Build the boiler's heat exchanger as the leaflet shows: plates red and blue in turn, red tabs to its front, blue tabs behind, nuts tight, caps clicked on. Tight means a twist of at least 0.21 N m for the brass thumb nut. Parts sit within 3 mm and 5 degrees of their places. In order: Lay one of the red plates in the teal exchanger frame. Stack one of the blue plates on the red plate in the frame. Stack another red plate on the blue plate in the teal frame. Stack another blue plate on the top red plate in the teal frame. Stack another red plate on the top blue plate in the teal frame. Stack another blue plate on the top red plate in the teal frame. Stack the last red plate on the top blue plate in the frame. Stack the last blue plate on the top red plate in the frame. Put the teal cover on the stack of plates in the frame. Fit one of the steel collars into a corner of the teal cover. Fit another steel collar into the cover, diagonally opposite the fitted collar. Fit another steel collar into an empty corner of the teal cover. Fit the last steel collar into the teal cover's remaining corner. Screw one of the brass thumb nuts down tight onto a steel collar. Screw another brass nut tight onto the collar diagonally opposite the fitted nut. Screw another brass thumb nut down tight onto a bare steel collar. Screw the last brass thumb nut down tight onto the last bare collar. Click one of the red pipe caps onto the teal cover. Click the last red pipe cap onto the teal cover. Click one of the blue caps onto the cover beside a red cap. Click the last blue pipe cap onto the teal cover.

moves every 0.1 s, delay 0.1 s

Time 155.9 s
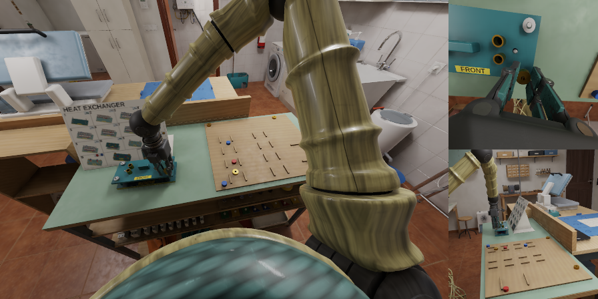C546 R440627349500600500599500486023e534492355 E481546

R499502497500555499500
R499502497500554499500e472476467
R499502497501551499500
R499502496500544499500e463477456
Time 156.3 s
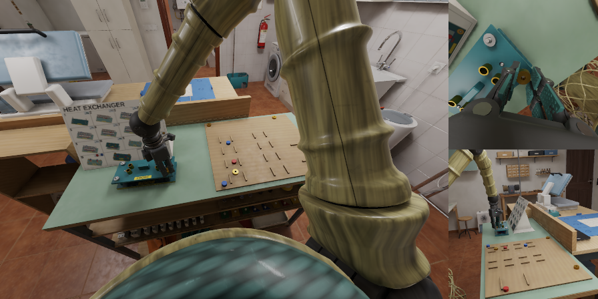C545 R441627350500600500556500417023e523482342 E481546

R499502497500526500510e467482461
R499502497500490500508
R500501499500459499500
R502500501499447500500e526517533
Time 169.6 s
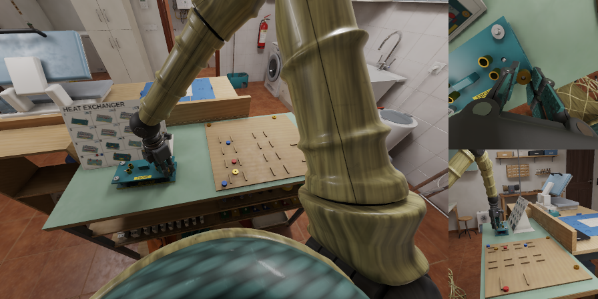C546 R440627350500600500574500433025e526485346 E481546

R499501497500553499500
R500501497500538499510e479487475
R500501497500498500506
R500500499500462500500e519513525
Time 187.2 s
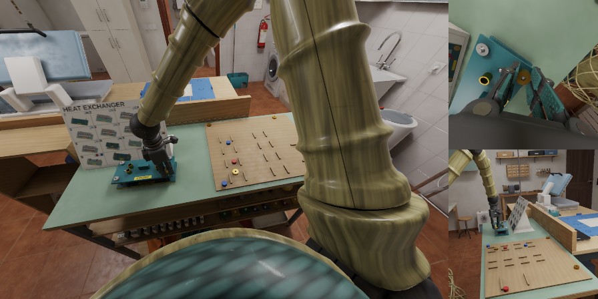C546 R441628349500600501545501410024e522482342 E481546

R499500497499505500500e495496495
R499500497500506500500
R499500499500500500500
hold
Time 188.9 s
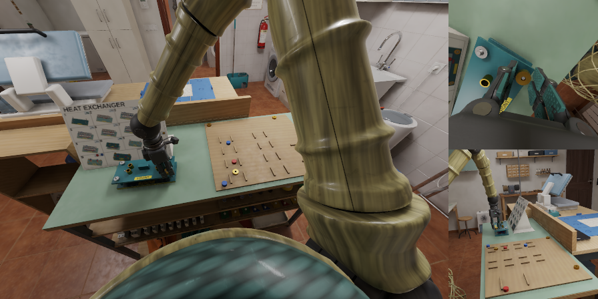C546 R441628350500600500541500409033e521481340 E481546

R499486499500499500500
R504480500500495500500
R511480501500487500500e528497506
R518486502499479500500e535503514
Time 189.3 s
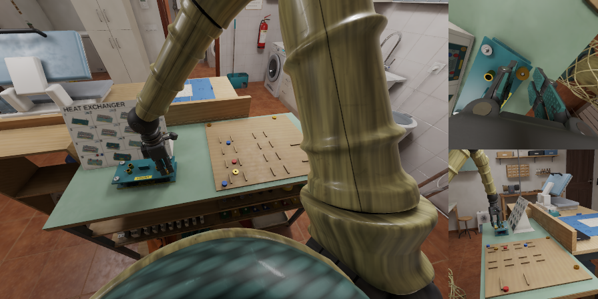C545 R442622350500600501546501411033e525478339 E481546

R523494504499472500500e537508518
R525499504500468500503e538512519
R527500503500467500500e539513518
R527499503500467500500e538514517
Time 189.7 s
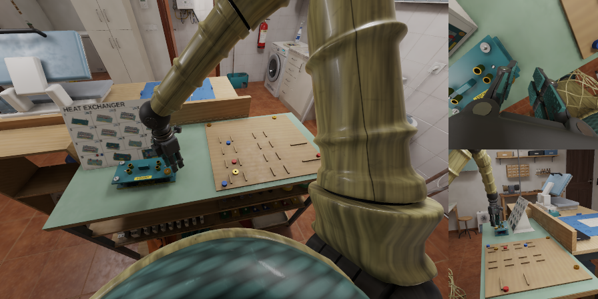C546 R452619351499600500579501439036e541481346 E481546

R527500503500467499500e538515516
R527501503499467499500e537516514
R526500503499467500500e538516512
R526499503500467500500e538516511
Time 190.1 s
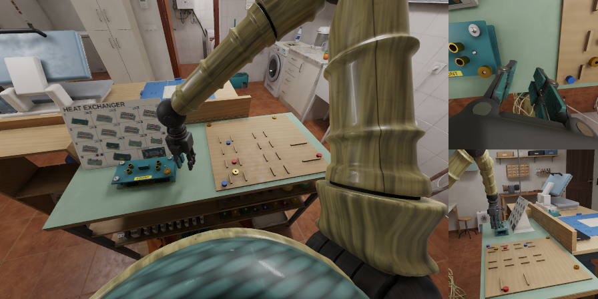C546 R464620352500600500599500486036e558488352 E481546

R527500503500467499503e537517509
R527500503500467499500e537517507
R526500504500467500500e537517505
R527500503500467500500e536517503
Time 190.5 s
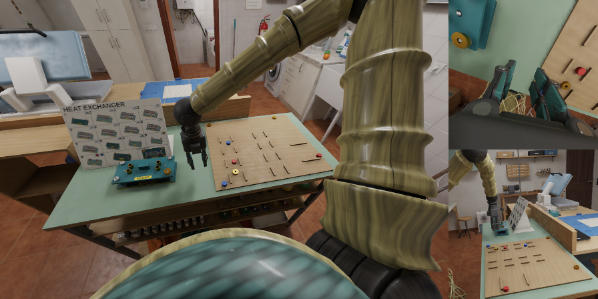C546 R476619354500600500593500536039e575495356 E481546

R527500503500467499500e536518502
R526500503500467499500e535518500
R526500503500467500500e535517498
R527500503500467500503e535517497
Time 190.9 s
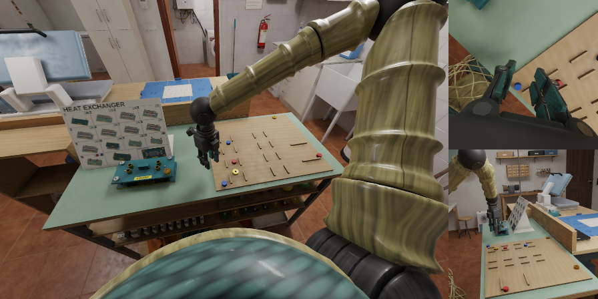C546 R488619355500600500564500577039e592503357 E481546

R527500503499467499500e534518496
R526500503499467499500e533519495
R526500503500467499500e534518493
R527500503500467500500e533518491
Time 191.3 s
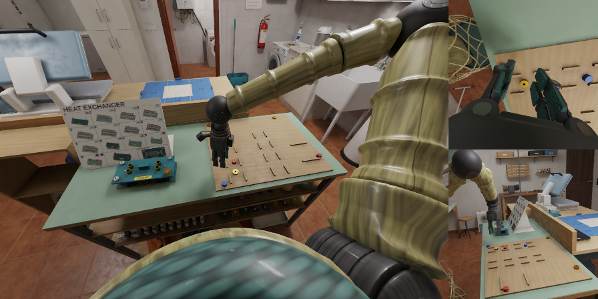C546 R500619357500600499518501598042e608511355 E481546

R526500503500466500500e533519490
R525504503500468499500e529519491
R522510502500472499500e524519493
R516514502500480500500
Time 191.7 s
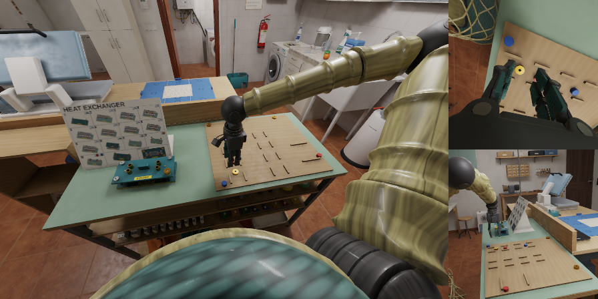C546 R511621358500600500469500595042e623520351 E481546

R508517501500489500500
R503514500500495499500
hold
hold
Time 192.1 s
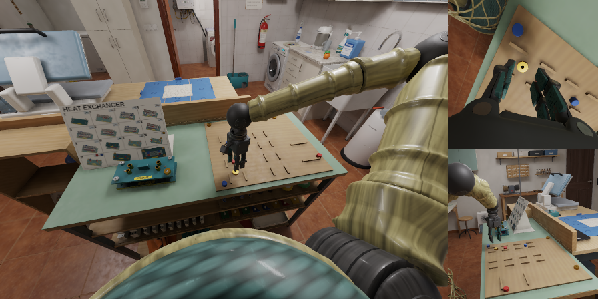C546 R515627359500600499455501589042e627525351 E481546

hold
hold
R499509500500500500497
R500518499500500500493
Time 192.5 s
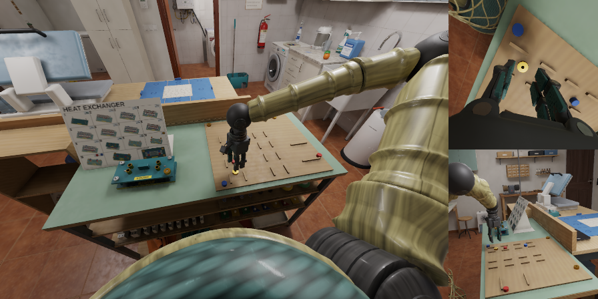C546 R515627359500600500455500589042e627525351 E481546

R500526499500501500500e496512510
R500529499501501501500
R500524499
R500515499
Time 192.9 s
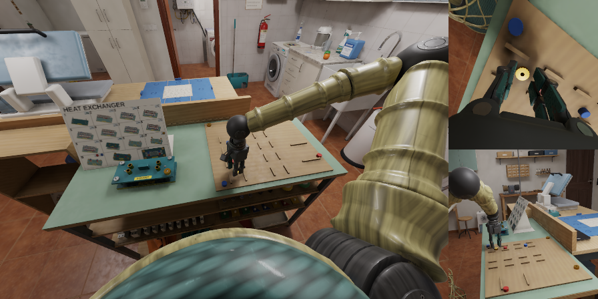C546 R515639358500600500456500590035e624529355 E481546

R500506499
hold
hold
R499500500500500500481
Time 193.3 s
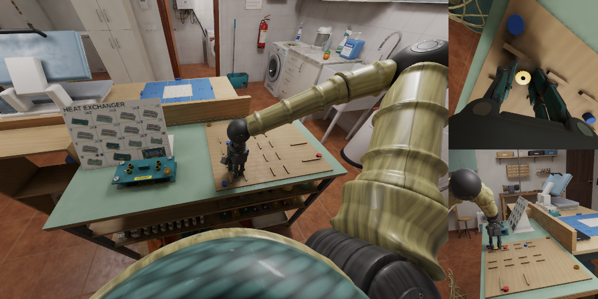C546 R515642358500600500456500590035e624531356 E481546

R499500500
hold
hold
hold
hold
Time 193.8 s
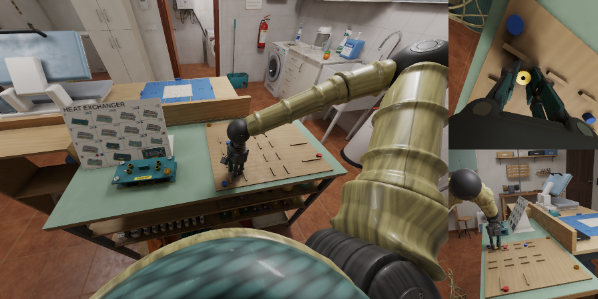C546 R515642358500600500456500590024e624531356 E481546

R500491500
R499481500
R497468499500499500500e506489490
R493459499500496499500e503485491
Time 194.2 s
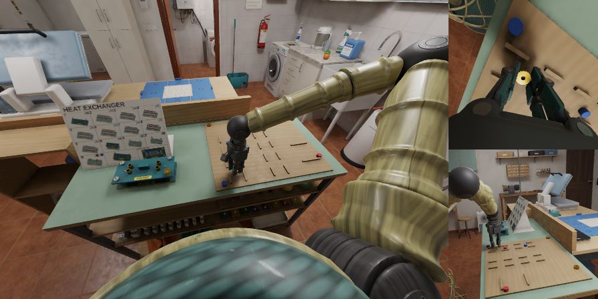C546 R515636358499600500455500589024e625529355 E481546

R478458500500488499500e485478500
R460464501499480500500e465475511
R447478501499473500500e450480521
R442491501500469500500e442487526
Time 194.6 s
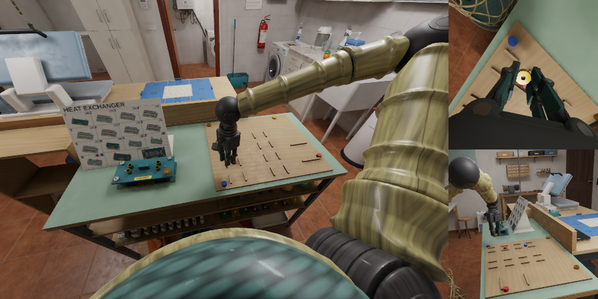C546 R503619359500600500437500577024e618520354 E481546

R440498501500468500500e439494527
R440500501500469501500e440499524
R439500501500469501500e442502521
R439500500500468501500e442505519
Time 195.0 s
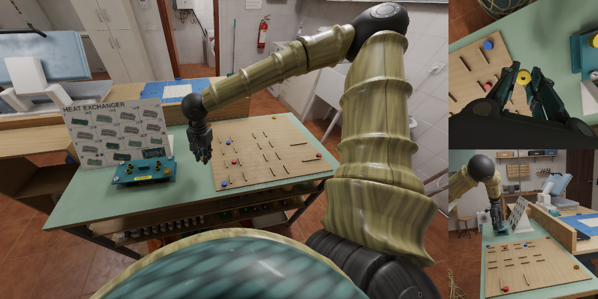C546 R477618359501600500408501539024e592516365 E481546

R440501500500468501500e443508516
R440500501500468501500e445510514
R439500502500468501500e445513512
R439500501500468501500e445514509
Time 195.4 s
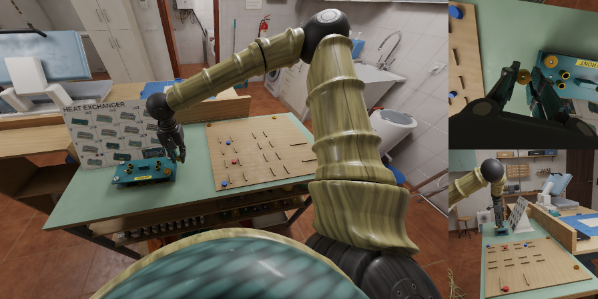C546 R450618359501600500400501491024e566519373 E481546

R439501501500468501500e447516507
R440500501500468501500e447516504
R440500501500468501500e447517502
R440501501500468501500e447518499
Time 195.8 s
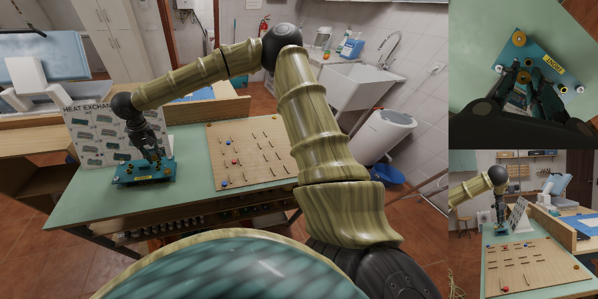C546 R424618359501600499416500446024e541525376 E481546

R441501501500469501500e448520497
R445501501501471501500e452519495
R453504502501476501500e460517494
R463508501500481501500
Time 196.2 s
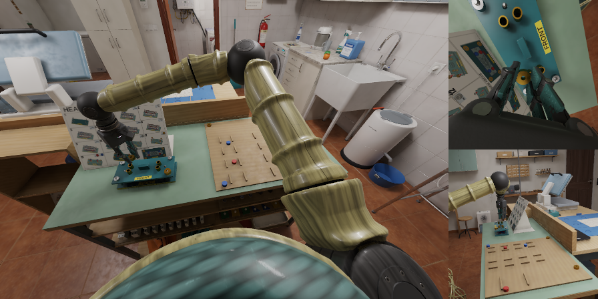C546 R399618359501600500448500414024e518534374 E481546

R476511501500487501500
R488513501501493501500
R496509501
hold
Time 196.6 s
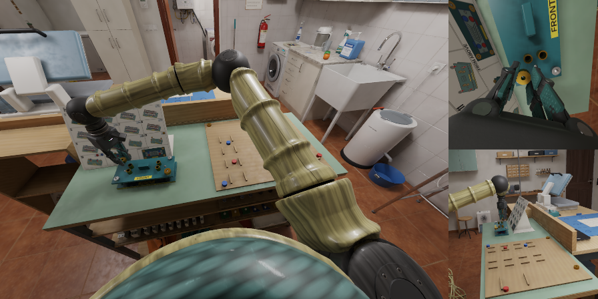C546 R390623359500600500463500407024e508539372 E481546

hold
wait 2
R500500501
hold
hold
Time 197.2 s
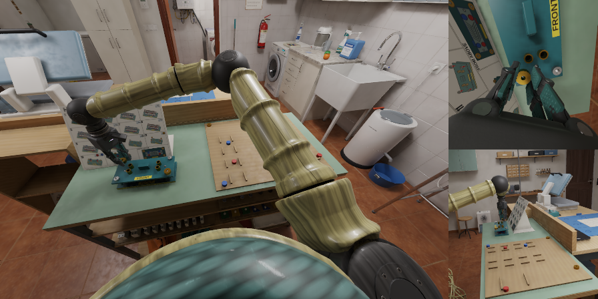C546 R390623360500600500463500407024e507539372 E481546

hold
R495501502
R489503505
R488506504
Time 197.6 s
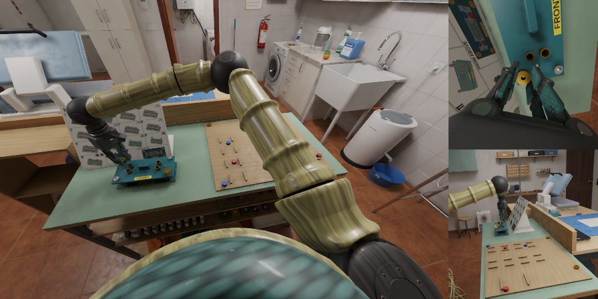C546 R388624361500600500463500407024e506539372 E481546

R492507503
R497507501e497508501
R499506501
hold
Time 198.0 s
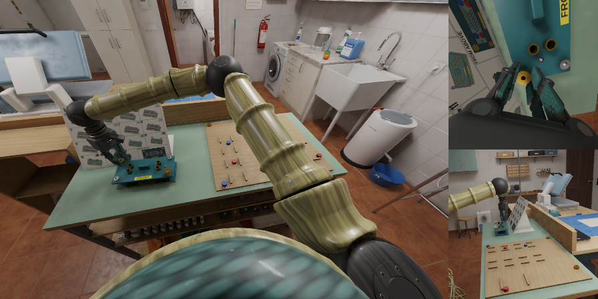C545 R385627362500600500463500407024e503542372 E481546

hold
R500500500500521500506
R500501500500543500500e498489496
R500501500500551500500
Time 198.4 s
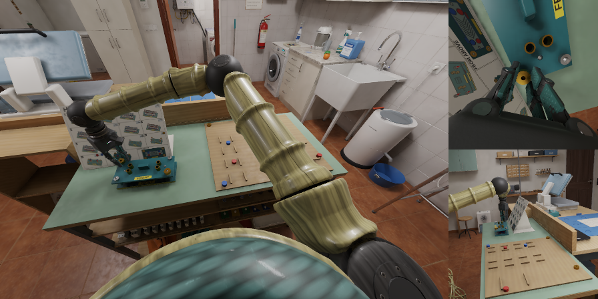C546 R385627362500600500444500417024e503542371 E481546

R500501500500552500500e496486494
R500501500501552500500e496487494
R500501500501552499500
R500501499500552499500e495485492
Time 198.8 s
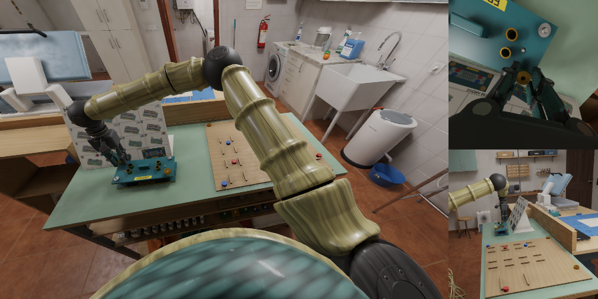C546 R385627362499600500402499482024e502536369 E481546

R500501499500552500500
R500501499501552500500e493483490
R500501499501553499500
R500501499500554499500e492481487
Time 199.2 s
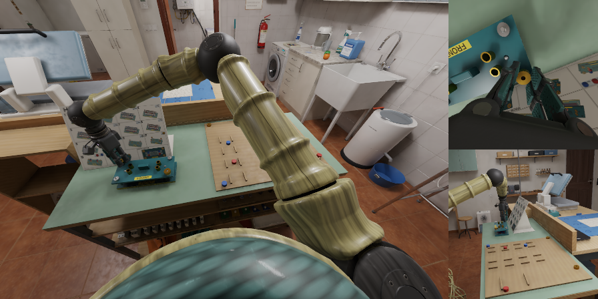C546 R385627362499600500418499558024e499529365 E481546

R500501499500555499500
R500501499500554499500e490481485
R500501499500554499500
R500501499500554499500e489480482
